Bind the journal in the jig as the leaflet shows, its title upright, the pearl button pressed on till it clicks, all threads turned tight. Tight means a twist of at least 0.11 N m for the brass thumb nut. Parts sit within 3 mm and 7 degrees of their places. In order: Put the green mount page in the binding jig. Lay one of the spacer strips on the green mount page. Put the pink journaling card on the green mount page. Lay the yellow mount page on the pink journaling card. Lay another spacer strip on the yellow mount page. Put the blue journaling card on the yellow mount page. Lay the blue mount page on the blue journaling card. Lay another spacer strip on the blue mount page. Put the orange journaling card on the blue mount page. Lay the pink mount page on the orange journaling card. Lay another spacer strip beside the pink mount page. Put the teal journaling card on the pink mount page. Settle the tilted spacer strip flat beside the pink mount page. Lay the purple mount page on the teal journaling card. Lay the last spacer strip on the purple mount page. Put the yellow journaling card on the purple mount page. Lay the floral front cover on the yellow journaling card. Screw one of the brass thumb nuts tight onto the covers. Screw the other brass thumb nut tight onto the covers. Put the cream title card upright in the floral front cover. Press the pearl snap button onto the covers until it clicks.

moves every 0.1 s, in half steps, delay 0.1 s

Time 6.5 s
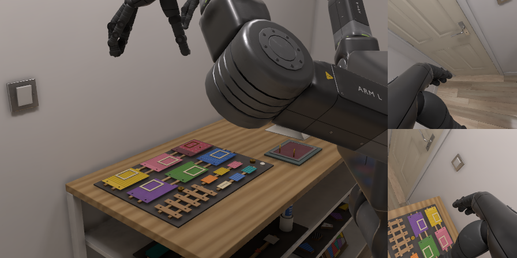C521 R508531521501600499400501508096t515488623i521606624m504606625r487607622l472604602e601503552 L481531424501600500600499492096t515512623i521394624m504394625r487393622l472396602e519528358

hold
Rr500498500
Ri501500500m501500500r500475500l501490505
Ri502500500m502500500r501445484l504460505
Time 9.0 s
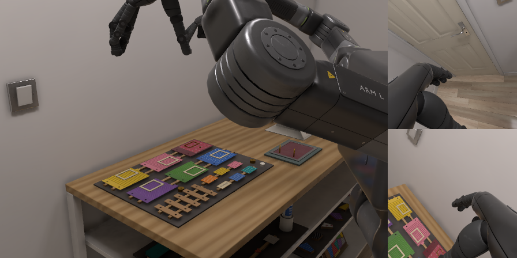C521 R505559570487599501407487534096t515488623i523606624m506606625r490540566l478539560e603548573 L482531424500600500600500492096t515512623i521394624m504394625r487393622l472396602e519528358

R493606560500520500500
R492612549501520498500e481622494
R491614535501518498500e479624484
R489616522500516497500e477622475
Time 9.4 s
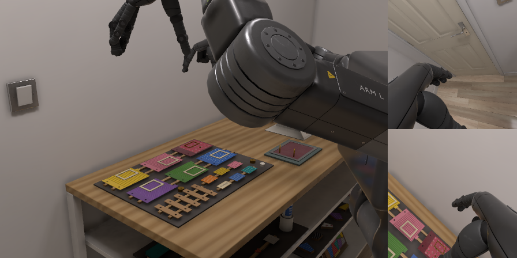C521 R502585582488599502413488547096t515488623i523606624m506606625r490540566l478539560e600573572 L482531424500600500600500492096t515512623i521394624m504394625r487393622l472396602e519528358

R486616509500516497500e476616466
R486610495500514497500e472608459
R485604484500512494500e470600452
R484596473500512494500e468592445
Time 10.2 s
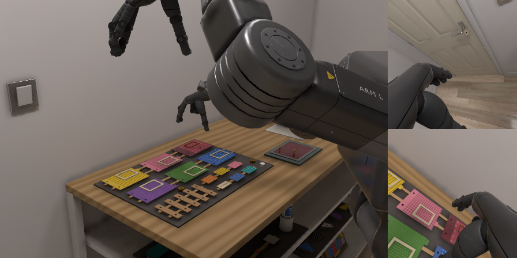C521 R496624574494600502420494560096t515488623i523606624m506606625r490540566l478539560e588612551 L481531424500600500600500492096t515512623i521394624m504394625r487393622l472396602e519528358

R487548457500504497500e477546451
R489540461500504497500e480538456
R492528467500504497500e483528461 L503498497
R492520472e485520468
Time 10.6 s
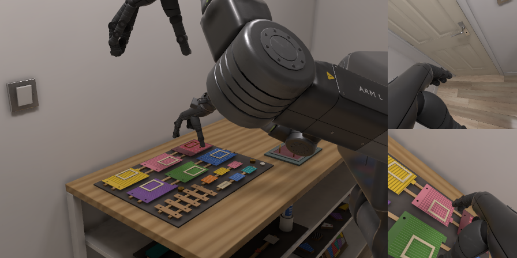C521 R493633566497600502422496563096t515488623i523606624m506606625r490540566l478539560e584620542 L482531424500600500600500492096t515512623i521394624m504394625r487393622l472396602e519528358

R494514479e490514478
R499508486501502498500e493508486
R501502493
R501498496500500500500
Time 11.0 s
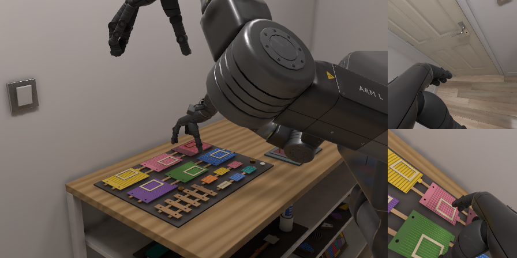C521 R492635563498600502423497564096t515488623i523606624m506606625r490540566l478539560e583622538 L481531424500600500600500492096t515512623i521394624m504394625r487393622l472396602e519528358

hold
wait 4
R503494497
hold
R503494497
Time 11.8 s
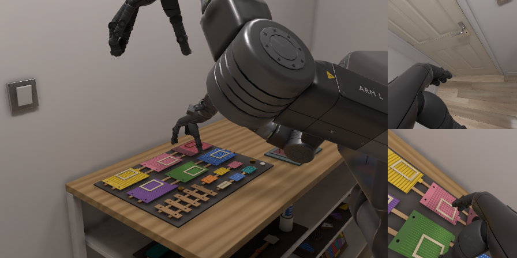C521 R492635563498600502423497563096t515488623i523606624m506606625r490540566l478539560e583622538 L481531424500600500600500492096t515512623i521394624m504394625r487393622l472396602e519528358

hold
hold
R503510497
R503528497
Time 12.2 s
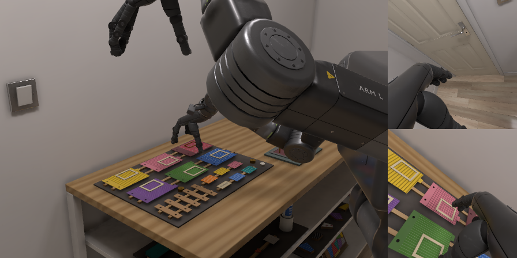C521 R493636563498600502423497563096t515488623i523606624m506606625r490540566l478539560e583623538 L481531424500600500600500492096t515512623i521394624m504394625r487393622l472396602e519528358

R503554497
R501568498
R503560497
R501538498
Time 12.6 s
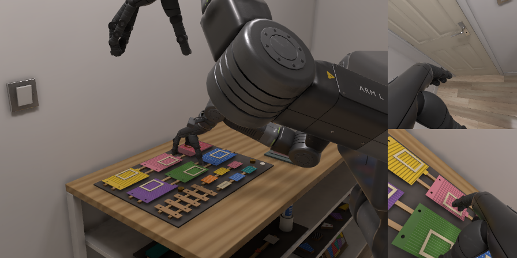C521 R493648563498600502423497563096t515488623i523606624m506606625r490540566l478539560e587626535 L482531424500600500600500492096t515512623i521394624m504394625r487393622l472396602e519528358

R501518498
hold
hold
R503510497
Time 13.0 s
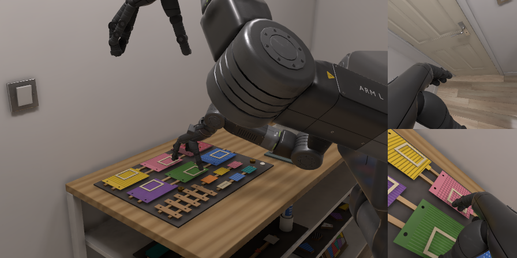C521 R493651563498600502423497563096t515488623i523606624m506606625r490540566l478539560e587626534 L482531424500600500600500492096t515512623i521394624m504394625r487393622l472396602e519528358

R504526498
R504532498
R503528500
R503524500
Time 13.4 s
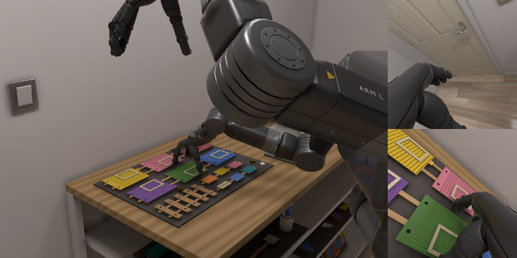C521 R493657563498600502423497563096t515488623i523606624m506606625r490540566l478539560e589627533 L482531424500600500600500492096t515512623i521394624m504394625r487393622l472396602e519528358

R501518498
R501510498
hold
R503506497
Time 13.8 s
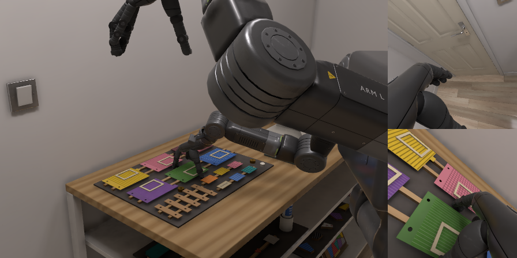C521 R493659563497600502423497563096t515487623i523606624m506606625r490540566l478539560e589628532 L482531424500600500600500492096t515512623i521394624m504394625r487393622l472396602e519528358

Rm501500500
hold
R503502497t500502501
R503498497t500504501i500494501m500497500
Rt500509501i500492501m500491500
Rt500509501i500493500m500488500
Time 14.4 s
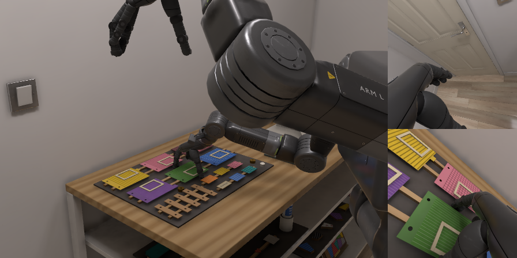C521 R493659563498600502423497563096t515489623i523600625m506603625r490540566l478539560e589628532 L482531424500600500600500492096t515512623i521394624m504394625r487393622l472396602e519528358

Rt500509501i501495500m500494500
Rt500506501i500498500m500499500
Rt500510502i500496501m500498500r500500499l501501498
Rm500496500r500500497l501500497
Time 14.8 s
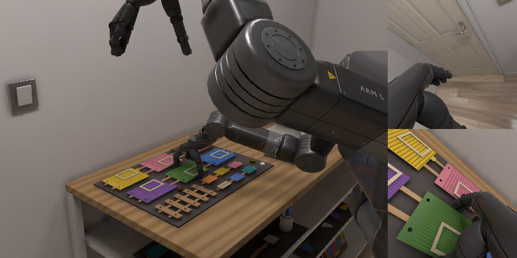C521 R493659563498600502423497563092t515492623i524599625m506599625r490540566l479539560e589628532 L482531424500600500600500492096t515512623i521394624m504394625r487393622l472396602e519528358

R498498499i500495501l501500497
Rm500497501r500500497l501500497
R501496498r500500497
Rl500500498
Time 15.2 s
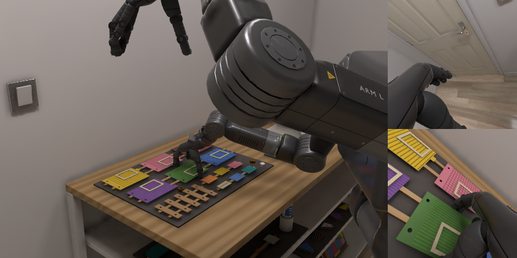C521 R493659563498600502423497563091t515492623i524598625m506599625r490540562l479539556e589628532 L482531424500600500600500492096t515512623i521394624m504394625r487393622l472396602e519528358

R501494498t501510502r500501498l500501498
R501492498
R501486498
R501480498t501509502i499495501m500496500r500501498l500501499
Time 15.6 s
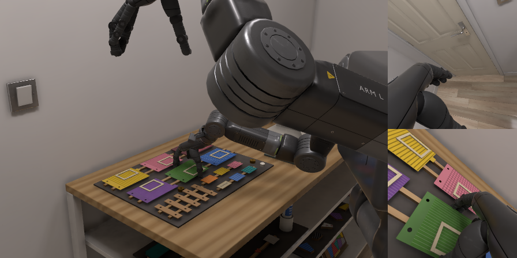C521 R493658563498600502423497563091t515493624i524599625m506599625r490541560l479540554e589628533 L482531424500600500600500492096t515512623i521394624m504394625r487393622l472396602e519528358

R501470498
R501466498
R501476498
R501488498
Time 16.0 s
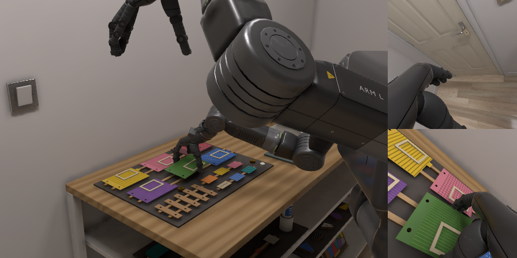C521 R493653563498600502423497563091t515493624i523599625m506598625r490542558l478541553e588627534 L482531424500600500600500492096t515512623i521394624m504394625r487393622l472396602e519528358

hold
hold
R516490506
R535482515499500502500
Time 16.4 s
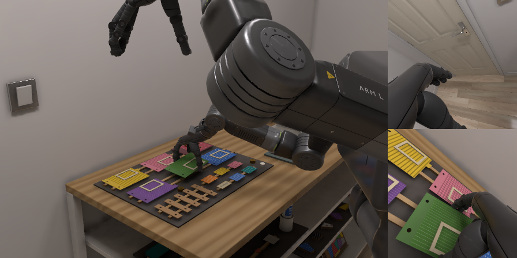C521 R494652564498600502423497563091t515493624i523599625m506598625r490542558l478541553e589627534 L481531424500600500600500492096t515512623i521394624m504394625r487393622l472396602e519528358

R561472527
R583466538499500502500t499508501i500494501m500497500
R600468547497500500500
R604480548
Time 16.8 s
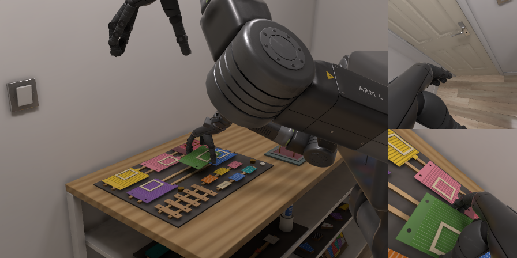C521 R510646571496600500423497563091t515493624i524599625m506598625r490542558l478541553e603625539 L482531424500600500600500492096t515512623i521394624m504394625r487393622l472396602e519528358

R605490550497500500500
R607496551
R604498551497500500500
R604498551496502502500
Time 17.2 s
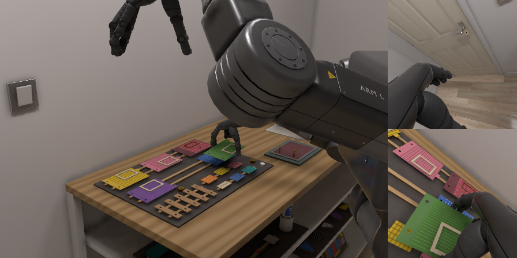C521 R532645583496600499423498563091t514493624i524599625m506598625r490542558l478541553e621622538 L482531424500600500600500492096t515512623i521394624m504394625r487393622l472396602e519528358

R604498551
R607498551497500500500
R605498550t501508501
R604500551497500500500
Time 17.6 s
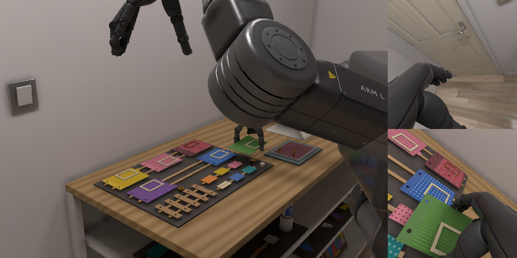C521 R557645595495600496423498564091t515493623i524598625m506598625r490542558l478541553e635618535 L482531424500600500600500492096t515512623i521394624m504394625r487393622l472396602e519528358

R604500551
R604498551497500500500
R605500550497500500500
R603504550
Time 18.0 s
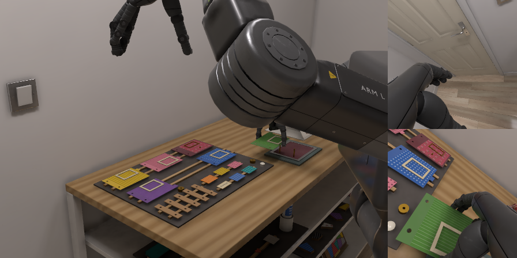C521 R576645605494600494423499564091t515493623i524599625m506598625r490542558l478541553e644614533 L482531424500600500600500492096t515512623i521394624m504394625r487393622l472396602e519528358

R601512549497502500500
R595514546
R570512535499500502500
R547506522
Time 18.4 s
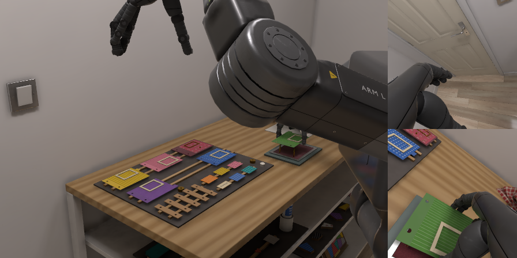C521 R595648614493599493423499564091t515493623i524599625m506598625r490542558l478541553e648610534 L482531424500600500600500492096t515512623i521394624m504394625r487393622l472396602e519528358

R522502511
hold
hold
hold
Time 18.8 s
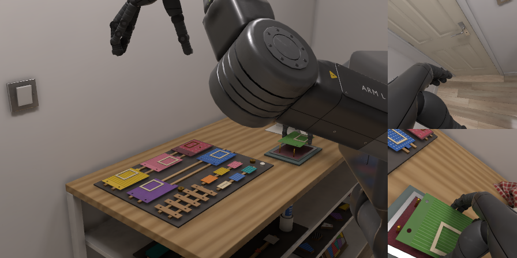C521 R598649616493599493423499564091t515493623i524599625m506598625r490542558l478541553e648610534 L482531424500600500600500492096t515512623i521394624m504394625r487393622l472396602e519528358

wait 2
R497498497
R496498499
hold
R497498497
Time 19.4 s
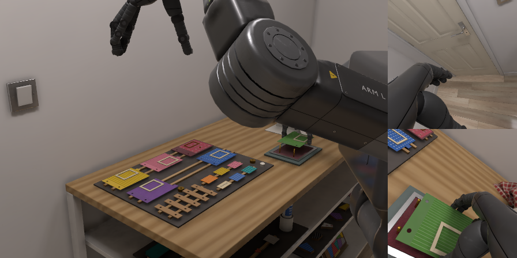C521 R598649616493599493423499564091t515493623i524599625m506598625r490542558l478541553e648610534 L482531424500600500600500492096t515512623i521394624m504394625r487393622l472396602e519528358

R497498497
hold
R495500493
R486504483499502502500
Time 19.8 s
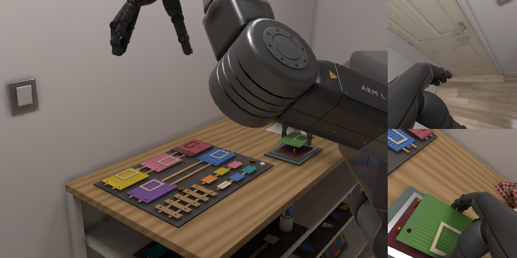C521 R597649615493599492423499564091t515493623i524599625m506598625r490542558l478541553e648610534 L482531424500600500600500492096t515512623i521394624m504394625r487393622l472396602e519528358

R484506478
R489504485
R497502495502500501500
hold
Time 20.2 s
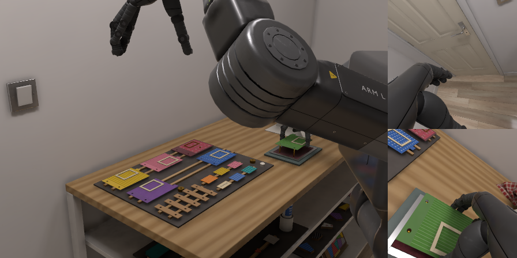C521 R595650613492599492424499565091t515493623i524599625m506598625r490542558l478541553e648612532 L482531424500600500600500492096t515512623i521394624m504394625r487393622l472396602e519528358

R498498499
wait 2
R498498499
R498500499499500502500
R498504499
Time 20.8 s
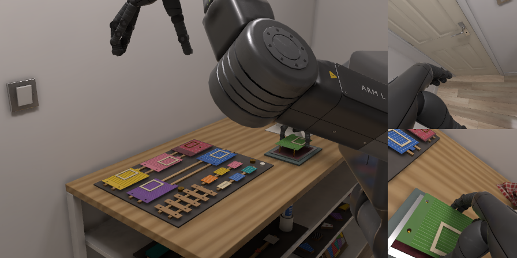C521 R595651613491599492424498565091t515493623i524599625m506598625r490542558l478541553e648612532 L482531424500600500600500492096t515512623i521394624m504394625r487393622l472396602e519528358

R498508499
R500514497
R500518497
R498520499
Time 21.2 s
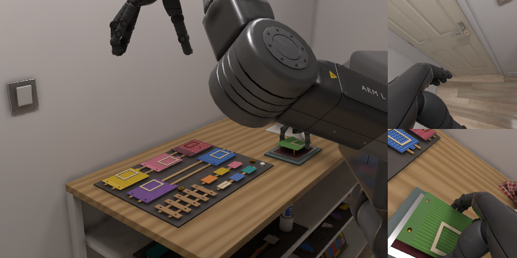C521 R596653613490599492424498565091t515493623i524599625m506598625r490542558l478541553e647613531 L482531424500600500600500492096t515512623i521394624m504394625r487393622l472396602e519528358

R498518499t501506501i499496501m500498500
R498510499t500502500i500499500m500499500
Rt500499500i500501500m500501500
Rt500498500i500501500m500502500
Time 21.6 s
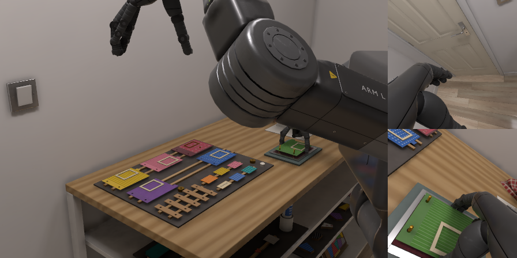C521 R596656613490599492424498565091t515493623i523600625m507598625r490542558l478541553e646613531 L482531424500600500600500492096t515512623i521394624m504394625r487393622l472396602e519528358

Rt500498500i500502500m500502500
Rt500498500i500502500m500503500
Rt500496499i500504500m500507500r500500501l500500501
Rt500496499m500509500r500500502l501498503
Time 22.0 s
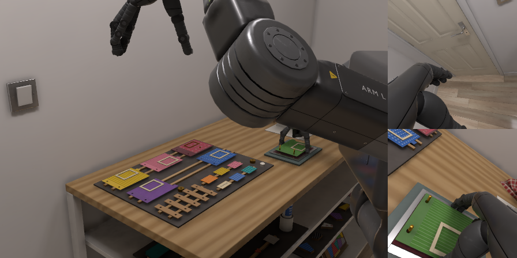C521 R596656613490599492424498565096t515489623i524602625m507600625r490542558l478541553e646614531 L482531424500600500600500492096t515512623i521394624m504394625r487393622l472396602e519528358

Rt500498500i500503500m500508501l500499504
Rr500500502l500500503
Rt500501501m500499501r500500502l500500502
Rm499497500
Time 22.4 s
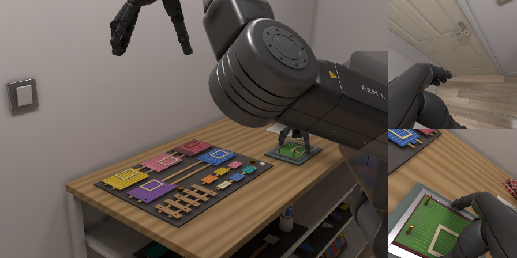C521 R596657613490599492424498565096t515487623i524605625m507609626r490541561l478540557e646614531 L482531424500600500600500492096t515512623i521394624m504394625r487393622l472396602e519528358

Rr500500502l501500501
R498488499m499498499r500500502l501500501
R498478499r500500502
R498462499r500500502l500499501
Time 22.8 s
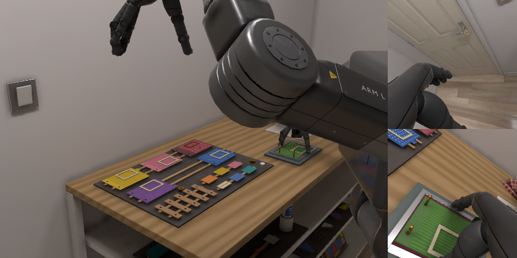C521 R596655613491599492424498565096t515487623i524604625m506606625r490541563l479540559e647613531 L482531424500600500600500492096t515512623i521394624m504394625r487393622l472396602e519528358

R498452499m501500500
R497456497r500499501
R497468497r500499501
R498484499
